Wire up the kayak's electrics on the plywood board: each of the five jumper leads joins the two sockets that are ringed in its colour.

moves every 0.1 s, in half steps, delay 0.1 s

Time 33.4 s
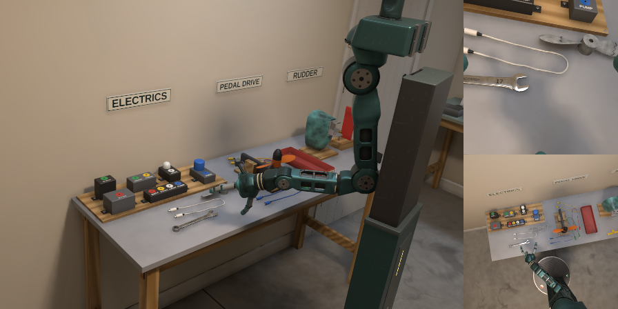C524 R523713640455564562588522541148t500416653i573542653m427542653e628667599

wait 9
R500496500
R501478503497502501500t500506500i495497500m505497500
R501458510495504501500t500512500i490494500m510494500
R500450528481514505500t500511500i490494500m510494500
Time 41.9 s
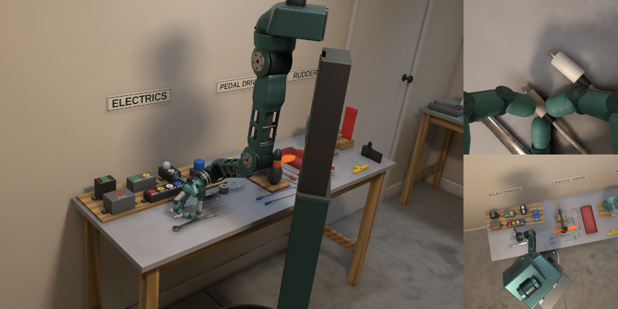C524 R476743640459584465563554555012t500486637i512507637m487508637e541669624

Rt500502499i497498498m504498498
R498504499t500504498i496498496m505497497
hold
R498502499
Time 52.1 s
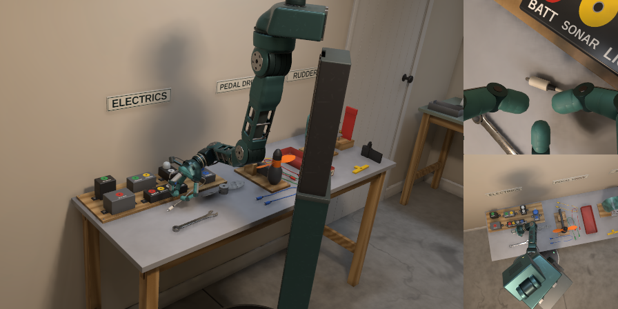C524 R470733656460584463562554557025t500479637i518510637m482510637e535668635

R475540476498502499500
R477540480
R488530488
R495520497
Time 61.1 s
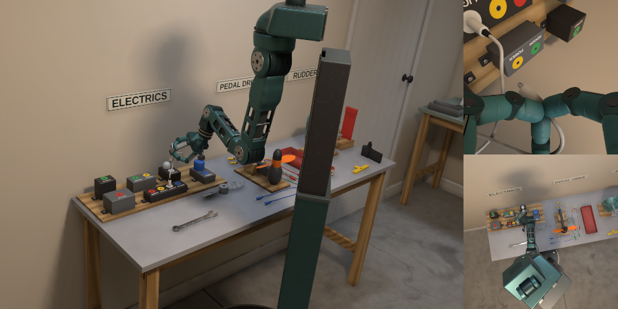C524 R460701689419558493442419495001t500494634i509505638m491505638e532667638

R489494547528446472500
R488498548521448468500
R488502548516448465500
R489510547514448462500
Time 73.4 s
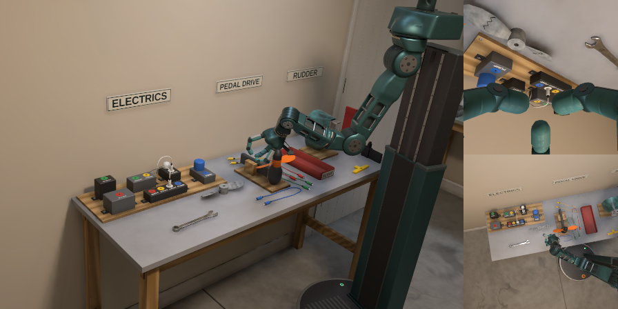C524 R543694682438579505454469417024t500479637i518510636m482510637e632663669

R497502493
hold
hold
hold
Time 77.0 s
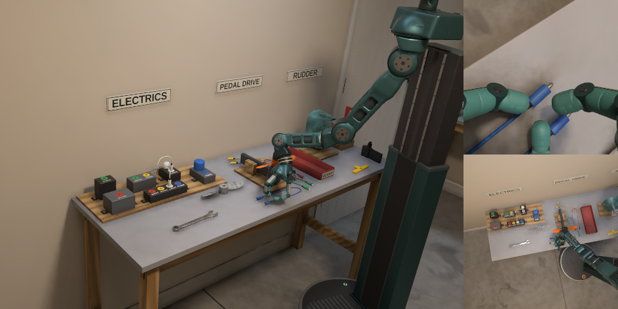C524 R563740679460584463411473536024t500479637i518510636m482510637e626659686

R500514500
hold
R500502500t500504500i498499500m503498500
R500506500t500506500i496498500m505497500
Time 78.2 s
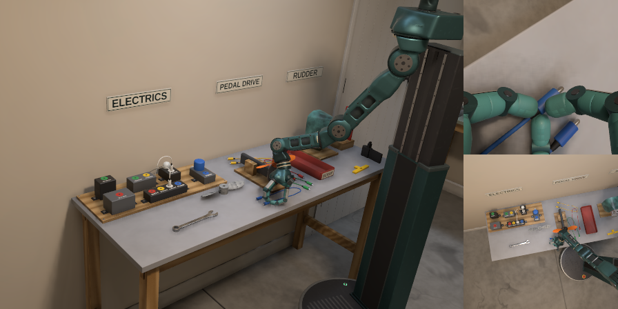C524 R563743679460584463411473536009t500488636i511507636m489506637e624658687

R501500498t500502499i500500501
R501486498t500503498m504497497
R501472498t500504498i500500502
R500470500t500505497i496498498m506496496
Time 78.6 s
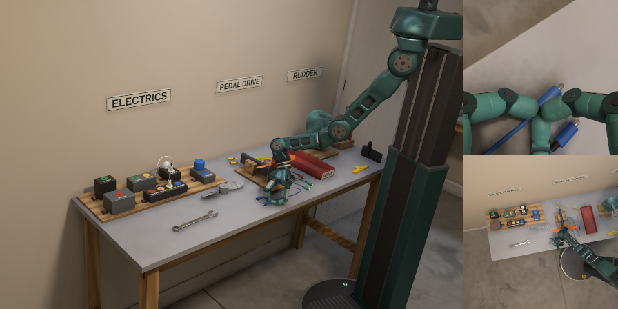C524 R563742679460584463411473536005t500488636i509505634m490506636e625658687

R500474500i495497497m507496495
R500476500t500505497i495497497m508496495
R500478500t500506497i496498498m508495495
R500486500t500507496m509495493
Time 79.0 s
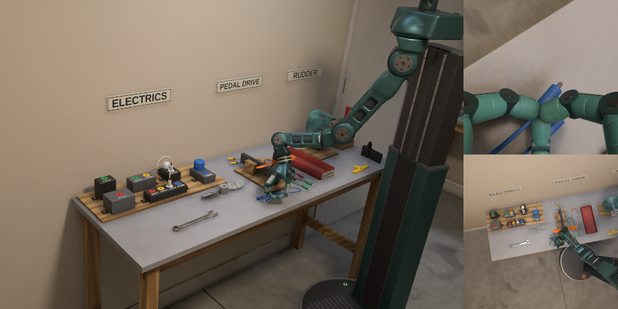C524 R563736679460584463411473536002t500489635i506503633m491505636e628660685

Ri495497497m510494493
Rt500508495i494497496m511494492
Rt500509494i494496495m512493491
R500496500
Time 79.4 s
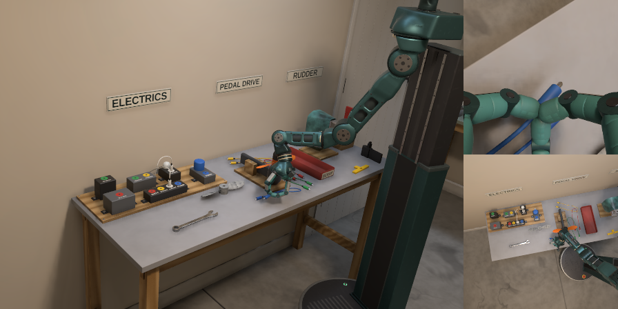C524 R563735679460584463411473536001t500490636i506503633m491505636e629660685

R498478499501500503500t500507495i496497497m510494493
R500456500501502505500t500506496i497498498m509495494
R503438499502512515500t500505497i498499499m508496495
R504426498503522527500
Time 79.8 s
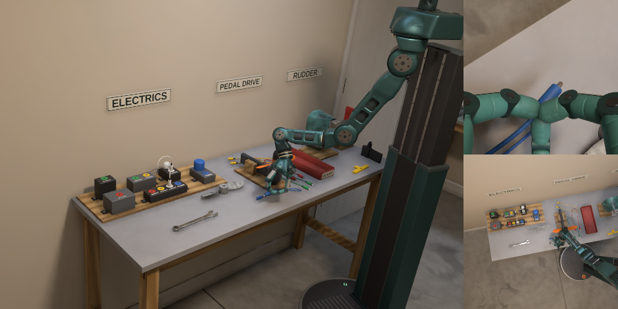C524 R563730679458583464411471536001t500490636i506503633m491505637e632662684

R505414496505530531500t500506496i497498498
R502404497505534526500m508495494
R496400495504538521500
R488402497500542516500
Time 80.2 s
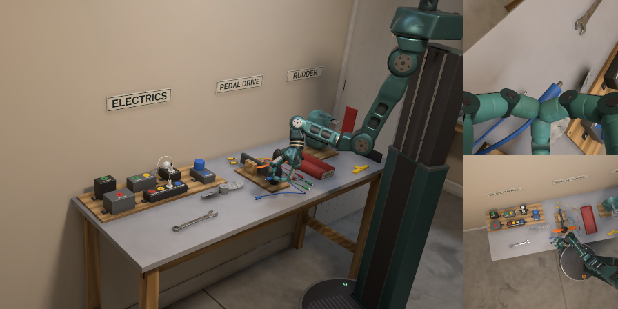C524 R563712679437574477427454551001t500490636i506503634m491505637e648667678

R479404499495544513500m508496495
R475406499491546511500
R472408500485546510500t500506497i498499499
R470412499479546508500
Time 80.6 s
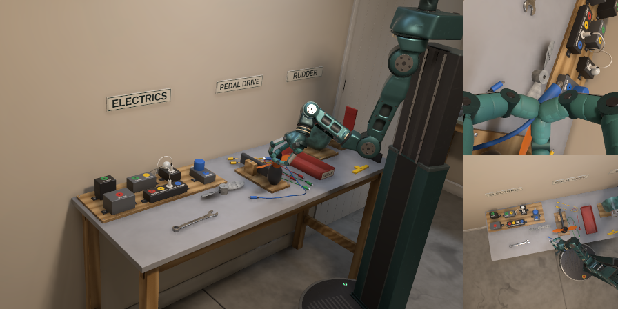C524 R559690679426568499452450572001t500490637i506503634m491505637e652668676

R469414501474544508500
R469416501471542506500t500505497m506496496
R469418501468542507500i499499499
R469418501466540506500
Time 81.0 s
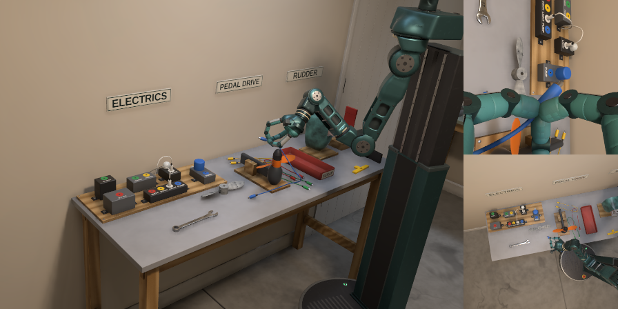C524 R552671679425565512482463591001t500490637i506503634m491505637e645667677

R468418502462538505500
R468418502459536506500
R468416502459534506500
R468414502459530506500i498499499m507496495
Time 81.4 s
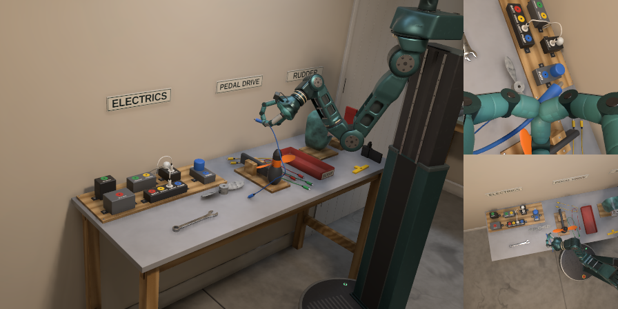C524 R546654679426566515511489599001t500490637i506503634m491505637e633663679

R467412504458526508500
R467410504459524506500m506496496
R470416503464520506500i499499499
R473426503473514507500
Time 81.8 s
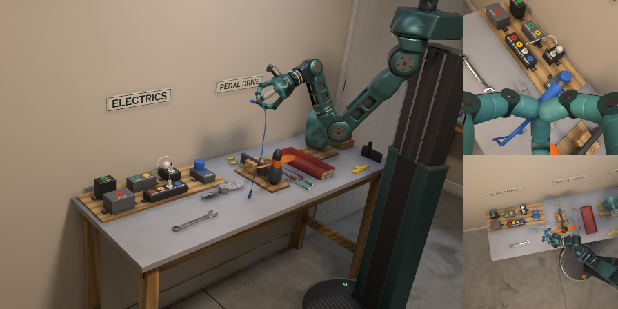C524 R538632680426566509532523592001t500490637i506503634m491505637e617654684

R478440501480510507500i498499499m507496495
R483452501485506505500
R490472501491504504500
Rm506496496
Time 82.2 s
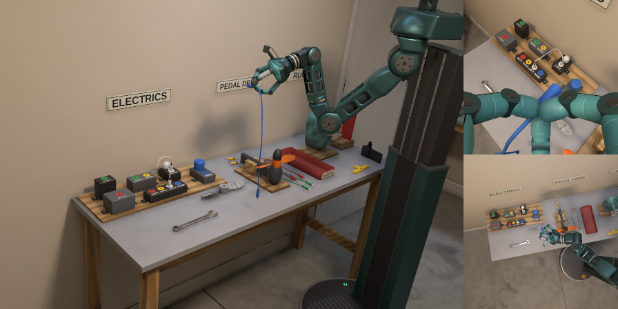C524 R534621680424565505537537585001t500490637i506503634m491505637e612650685

R500498500
hold
hold
hold
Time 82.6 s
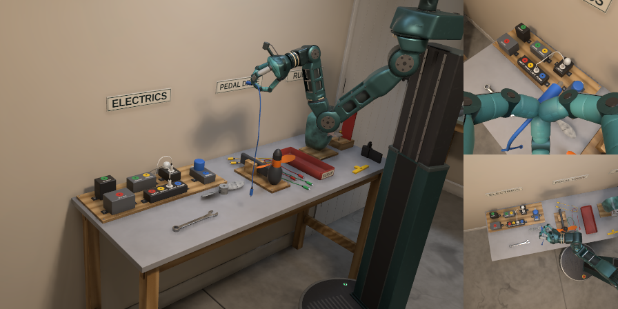C524 R533619680423564505537538584001t500490637i506503634m491505638e611649686

B506500495
B516500488
B528499478
B538499470
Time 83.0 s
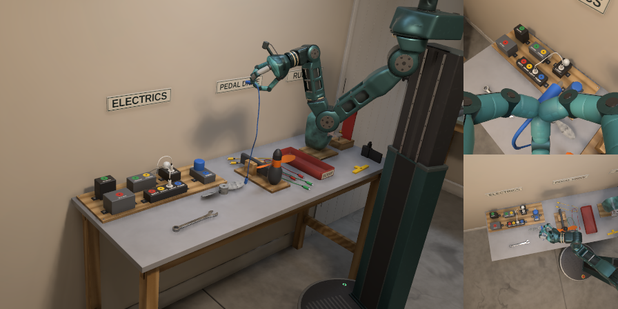C524 R532619682423564506538539584001t500490637i506503634m491505638e608649686

R488506497 B547498463
B555498458
R496502502 B561497454
B565497451
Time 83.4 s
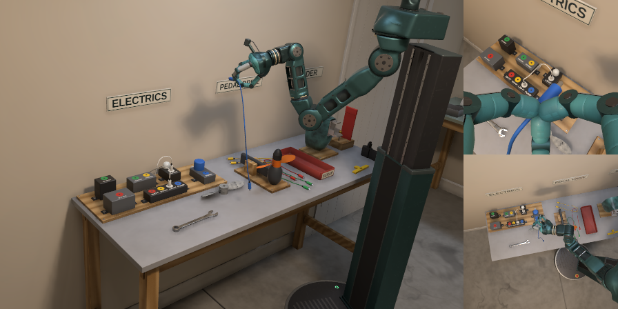C524 R513619691425564514547538579001t500490637i506503634m491505638e591649687

B566497449
B566497450
B564497451
B560497454
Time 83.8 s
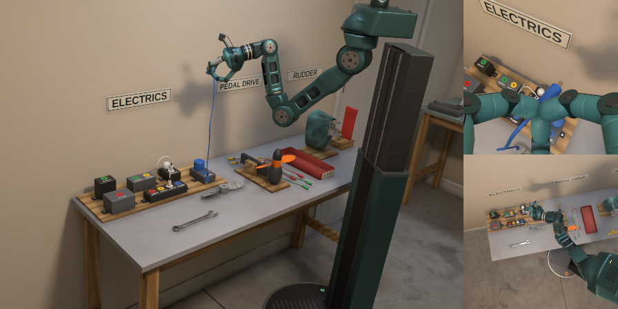C524 R487620709428564527560538570001t500490637i506503634m491505638e561649693

B553498459
B545498466
B535499473
B526499481
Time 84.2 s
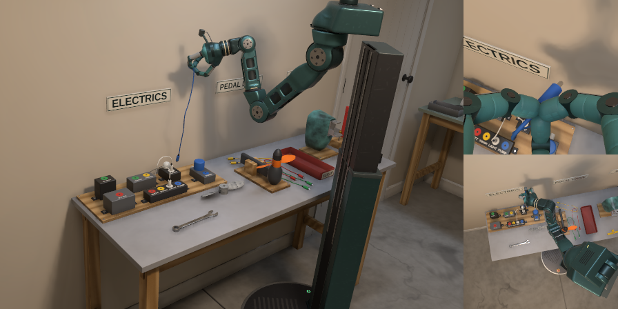C524 R472620723432564534567538563001t500490637i506503634m491505638e547649698

B514499490
R507496497
hold
hold
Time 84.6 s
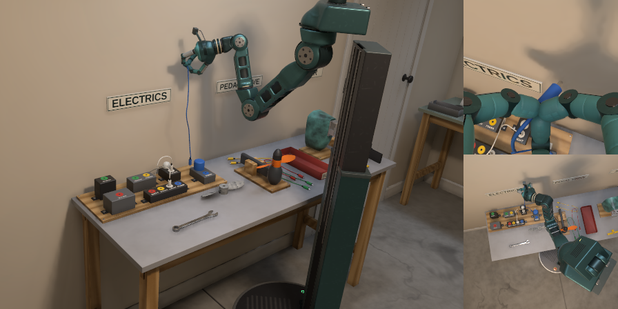C524 R467620728433564537570538561001t500490637i506503634m491505638e541649700

hold
hold
hold
hold
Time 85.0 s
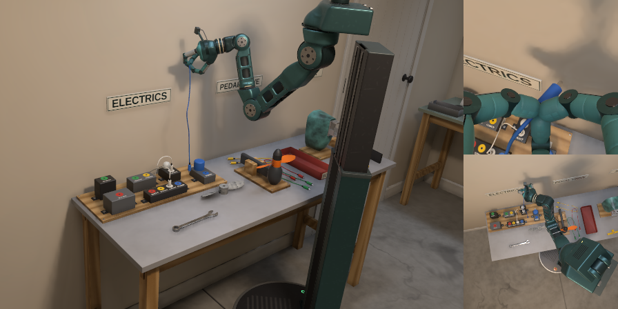C524 R468619728433564537570538561001t500490637i506503634m491505638e541649700

hold
hold
hold
hold
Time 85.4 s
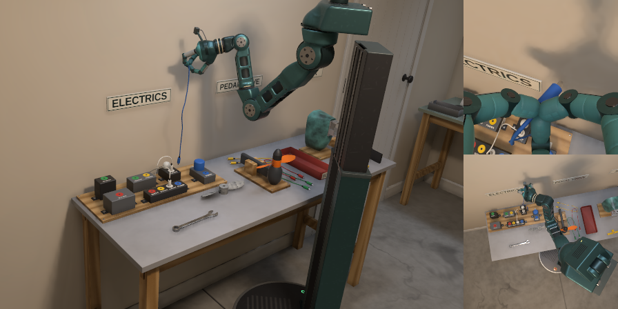C524 R468619728433564537570538561001t500490637i506503634m491505638e541649700

Re494502506
R498498499e488504509
R500496500e483506513
Re481508517
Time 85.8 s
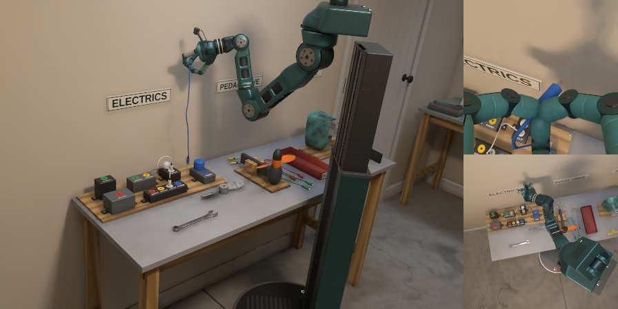C524 R468619728433564537570538561001t500490637i506503634m491505638e539650701

Re480510518
Re477510519
Re477508519
Re477508519
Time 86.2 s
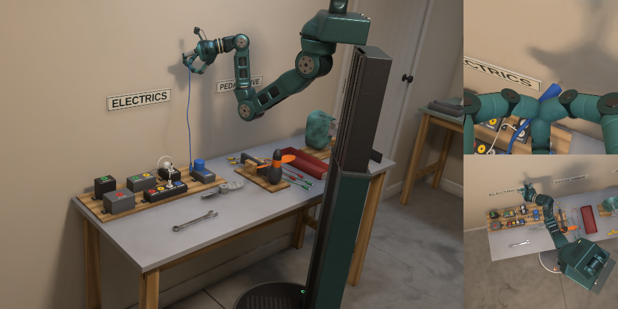C524 R468619728433564537570538561001t500490637i506503634m491505638e536652704

Re479508516
R501500498e482506515
Re486506512
R500500500e489504510
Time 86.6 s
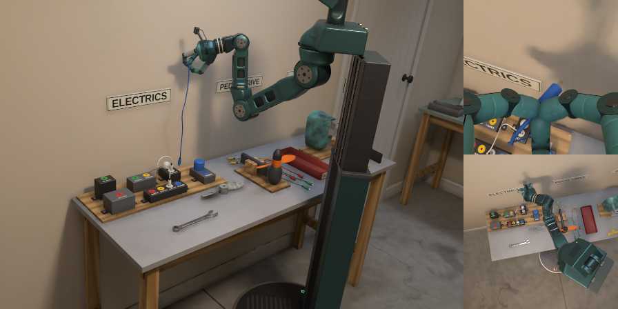C524 R468619728433564537570538561001t500490637i506503634m491505638e531653708

R500502500e494504506
hold
hold
hold
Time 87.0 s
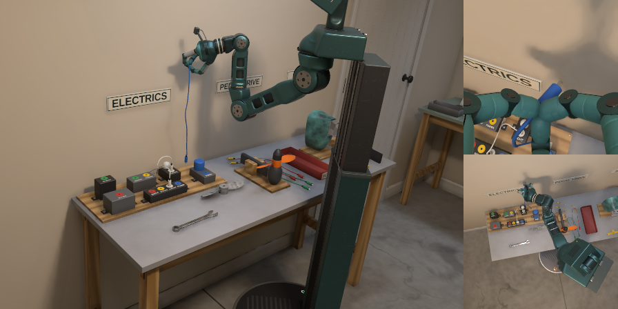C524 R468619728433564537570538561001t500490637i506503634m491505638e530654709

R500500500
hold
hold
R502500492502498501500
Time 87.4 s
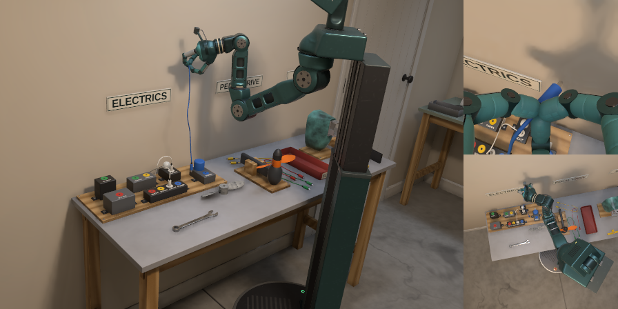C524 R468619728433564537570538561001t500490637i506503634m491505638e530654709

R504500481502496504500
R507502469502494504500
R507500460502494504500
R508500451503492507500
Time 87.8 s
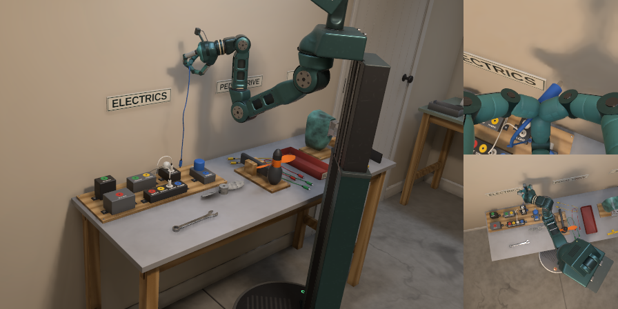C524 R469619723430562536567539564001t500490637i506503634m491505638e530656707

R510502441505488508500
R510502432505486508500
R509500422505484508500
R508500412504478505500
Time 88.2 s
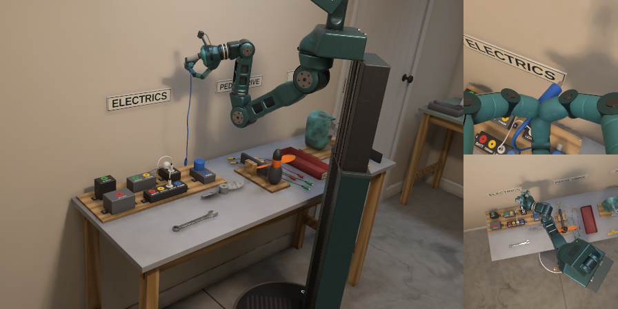C524 R471619710424557531559540570001t500490637i506503634m491505638e529660700

R503500404502472501500
R493500403497472501500
R481500403493474500500
R471500404490476501500
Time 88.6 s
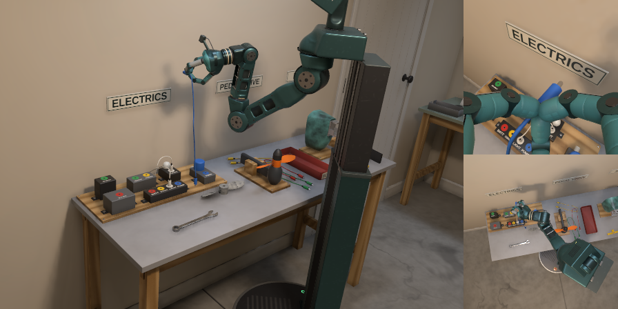C524 R471619692419555519545540579001t500490637i506503634m491505638e527661695

R460500407487480499500
R452502413485482494500
R447506417484482488500
R448524427483484481500
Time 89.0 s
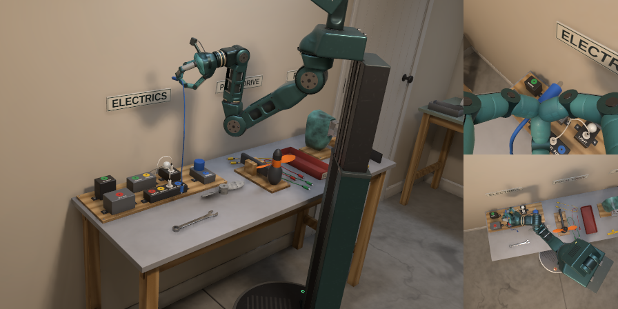C524 R463620671418557501534547582001t500490637i506503634m491505638e522660683

R454548440485486475500m507496494
R472572465487494471500t500506496i497498498m508496494
R490590489487500471500
R508594514489506472500i498499498m507496495
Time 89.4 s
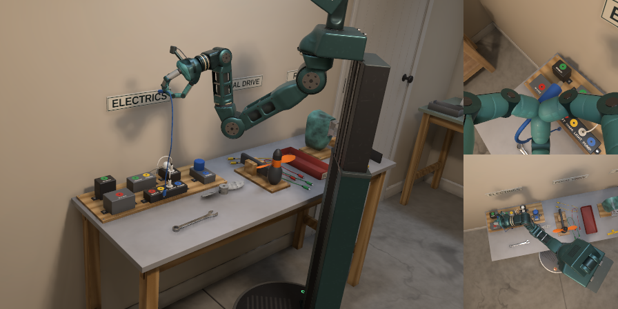C524 R454630658430571487535549579001t500490637i506503634m491505638e520661676

R518592532489510475500t500505497i499499499m506496496
R525586545490514478500
R528582551490516478500
R530578555490518478500
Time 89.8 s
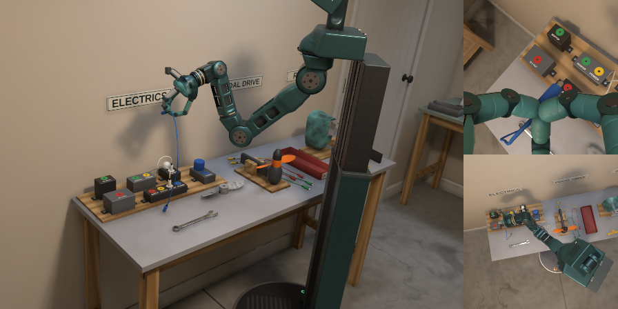C524 R458652665445582485552548571001t500490637i506503634m491505638e532671679

R534576557492520479500
R538572557491522480500
R541570559491522480500
R545564562490522482500
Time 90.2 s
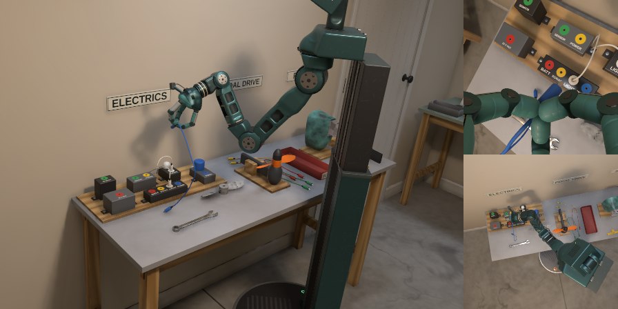C524 R465667676455588486567544560001t500490637i506503634m491505638e540676681

R548560564491524483500
R552556566491526483500
R554554567490526485500
R555554568490528485500
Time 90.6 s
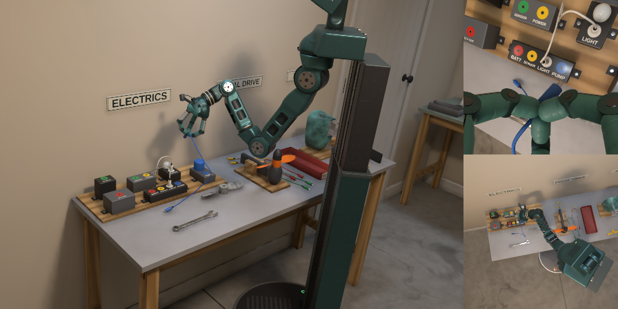C524 R475680689464592486581538544001t500490637i506503634m491505638e551681683

R554554567490528485500
R549558562490526482500
R545566557486526480500
R535578546483524478500
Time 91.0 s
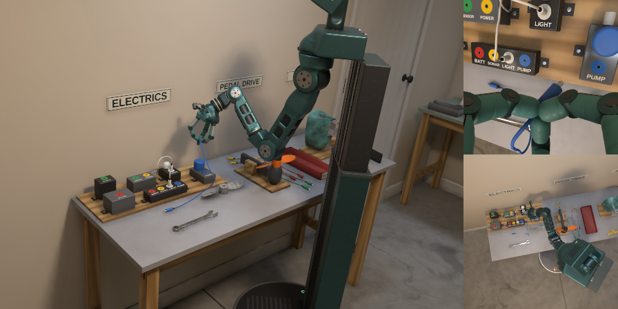C524 R488694705473595484593530521001t500490637i506503635m491505638e561685685

R525584533481520477500
R512578519483514481500i498499499m507496495
R505564508489508487500t500506496i497498498m508496494
R502548501495502492500
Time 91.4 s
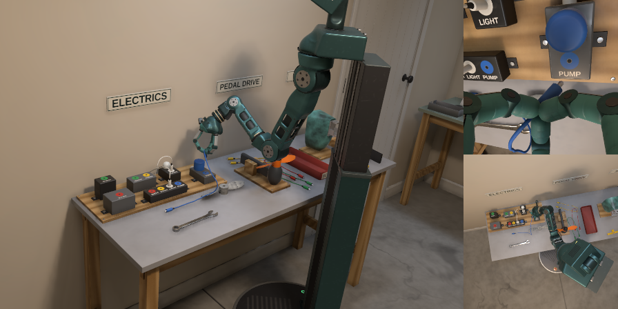C524 R493709711484595475598518506001t500490637i506503635m491505638e563685685

R500534500
R500518500t500505497i498499499m506496496
hold
hold
